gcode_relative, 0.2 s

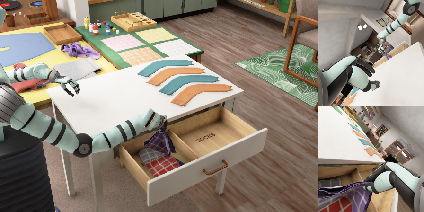R 673 -280 893, 21 11 -97, 86 46 24, 0, tips 13 29 106, 20 40 105, 4 43 106. L 421 135 953, 38 -43 -82, -53 63 -57, 22, tips 13 -22 104, 18 -56 105, 4 -56 105. Base. Camera -36 -1324 1853, 46 70 -55, 84 -54 2

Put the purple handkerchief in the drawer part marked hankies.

T1 G91 G1 X-4.2 Y-4.5 Z-9.4 A0.4 B-0.5 C-0.5 S0.4
